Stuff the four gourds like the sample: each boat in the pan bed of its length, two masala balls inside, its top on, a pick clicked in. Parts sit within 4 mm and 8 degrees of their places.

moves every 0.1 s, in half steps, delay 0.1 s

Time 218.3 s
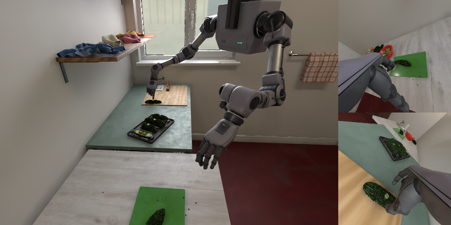C528 R461649606486599501490500401034t514513624i524580625m505544574r489540566l473538559e538564640 L537606372500600500586500551096t515512623i526395624m505394625r484394622l460398603e615579438

hold
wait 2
R498516499t500497500i500503500
R496530500
R496542500500502500500
R493542503t501499500
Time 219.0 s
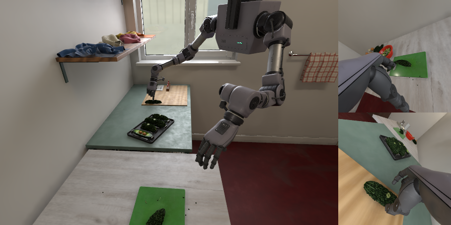C528 R460653606486599501490500401038t514510624i524583625m505544574r489540566l473538559e537568635 L537606372500600500586500551096t515512623i526395624m505394625r484394622l460398603e615579438

R495536501
R496526500
R498514499
hold
hold
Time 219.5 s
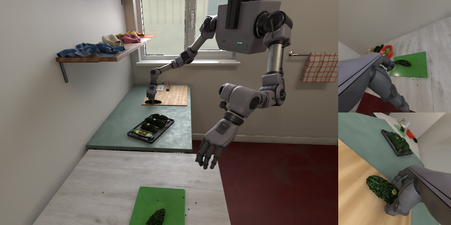C528 R459659606486599501489500401039t515510624i524583625m505544574r489540566l473538559e535571630 L537606372500600500586500551096t515512623i526395624m505394625r484394622l460398603e615579438

Rt500503500i500496500
Rt500505500i500495500
hold
Rt500503500i500495500
Rt500503500i500495500
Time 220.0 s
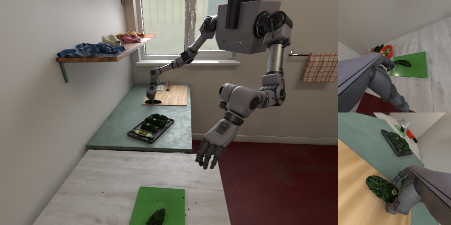C528 R459659606486599501489500401033t515514624i523580625m505544574r489540566l473538559e535571630 L537606372500600500586500551096t515512623i526395624m505394625r484394622l460398603e615579438

hold
Rt500503500i500495500
Rt500503500
R501504503t500504500i500495500
hold
Rt500499500i500499500
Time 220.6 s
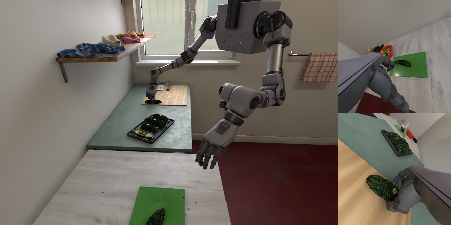C528 R459659606486599501489499401028t515518624i523577625m505544574r489540566l473538559e535571630 L537606372500600500586500551096t515512623i526395624m505394625r484394622l460398603e615579438

Rt500503500i500496500
Rt500508499i499491499m500500497r500500498l500500498
Rt501511498i499488498r500500497
R502494504m500500497l500500497
R505476503t501510498i499487498m500500497r500500497
R505454491502502501500m500500497r500500497l500500498
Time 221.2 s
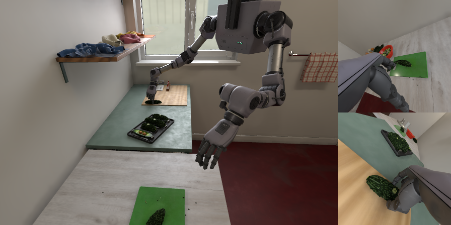C528 R459659607486599501489500401025t515520624i523576625m505544571r489540563l473538556e536570632 L537606372500600500586500551096t515512623i526395624m505394625r484394622l460398603e615579438

R506438471500504500500m500500497l500500498
R504438439500508500500m500500497r500500497l500500498
R500450404500510500500
R497466379498512499500t502511498m500500497r500501497l500501498
R494480372497512501500
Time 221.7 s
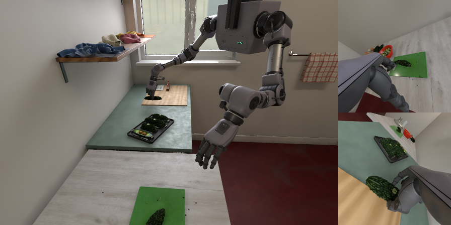C528 R460645592486599503483501401025t514520624i523575625m505544566r489540558l473538554e541571634 L537606372500600500586500551096t515512623i526395624m505394625r484394622l460398603e615579438

R491490373499512502500
R492496371500514500500m500501498r500501499l500501499
R492500371500514500500
R491500373502512501500
R490500374502512501500
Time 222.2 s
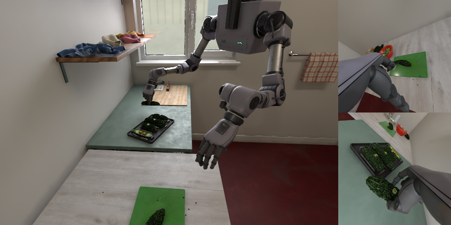C528 R458643559487599504471500404025t514520624i523575625m505545563r488542556l472539552e544587605 L537606372500600500586500551096t515512623i526395624m505394625r484394622l460398603e615579438

R489500372500512500500t503511499r500501499l500501499
R491500373499512502500
R491498373499512502500
R493498374502512501500
R491500373502512501500
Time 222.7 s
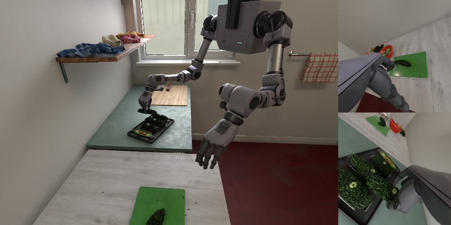C528 R455643526487599505461500408025t515520624i523575625m505545563r488543555l472540551e543590571 L537606372500600500586500551096t515512623i526395624m505394625r484394622l460398603e615579438

R491502373500512500500
R491502373500512500500
R492502383501512503500
R492506397501510503500
R494512421499508502500
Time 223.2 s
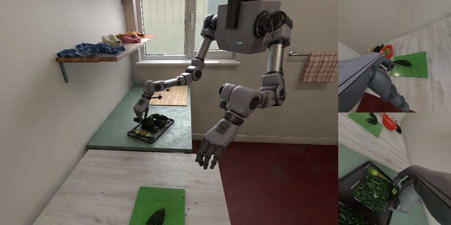C528 R453644494488599507451500413025t515520624i523575625m505545563r488543555l472540551e538580546 L537606372500600500586500551096t515512623i526395624m505394625r484394622l460398603e615579438

R494518452
R497518477
R500510493500502500500
hold
hold
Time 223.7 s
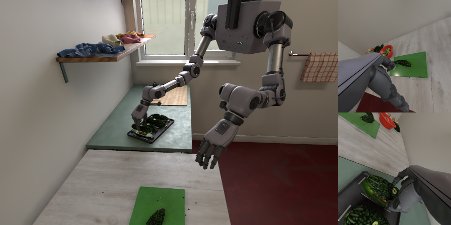C528 R452647484488599507449500414025t515520624i523575625m505545563r488543555l472540551e535575541 L537606372500600500586500551096t515512623i526395624m505394625r484394622l460398603e615579438

hold
hold
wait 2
R502512501
R502526501
R502532501
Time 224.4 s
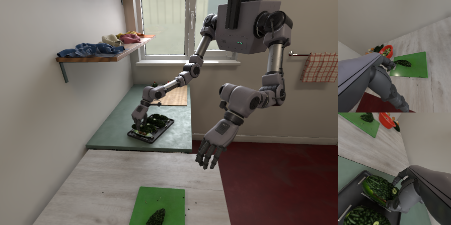C528 R452649484488599507448500414025t515520624i523575625m505545563r488543555l472540551e534575541 L537606372500600500586500551096t515512623i526395624m505394625r484394622l460398603e615579438

R498530499
R500524500
R500518500
R500510500
hold
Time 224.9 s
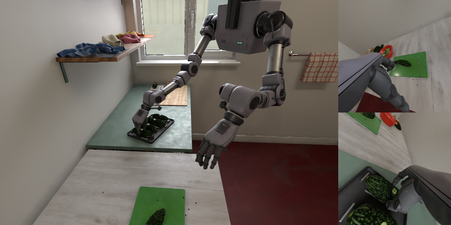C528 R452655484488599507448500414025t515519624i523575625m505545563r488543555l472540551e531572539 L537606372500600500586500551096t515512623i526395624m505394625r484394622l460398603e615579438

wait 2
Rt501506499i500495499
Rt500499500i500499500
Ri500501500
Rt500499500
Ri500501500
Rt500499500i500501500
Rt500496500i500504500
hold
Rm500500501r500500501
Rt500498500i500499500m500499505r500498505l500499504
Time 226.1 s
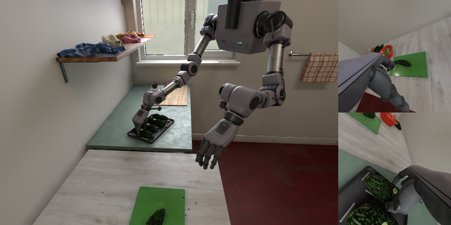C528 R452655484488599507448500414033t515514624i524581625m505545563r488543555l472540551e531572539 L537606372500600500586500551096t515512623i526395624m505394625r484394622l460398603e615579438

R500496500t500499500m500500506r500497506l501497505
R500492500m500500506r500498507l501498506
R500486500m500500506r500499506l500499504
R500480500m500499505l500500503
R500470500l500500502
